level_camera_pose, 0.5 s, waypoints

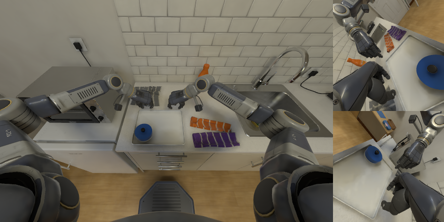R 53 503 423, 1 97 24, -100 1 1, 19, tips 15 23 124, 15 71 125, 7 43 74, -10 40 66, -22 39 60. L -117 502 425, 0 97 24, -100 0 1, 19, tips 15 -23 124, 15 -71 125, 7 -43 75, -10 -40 66, -21 -39 60. Base. Head 0 52. Camera 1540, 0 79 62, 100 0 0
R513626356501597524400501501019t500500500i500500500m500500500r500500500l500500500 L471625356500597524400500501019t500500500i500500500m500500500r500500500l500500500 B500500500 E500500

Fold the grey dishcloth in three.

R513626356501597524400501501020r501500500 B503590500
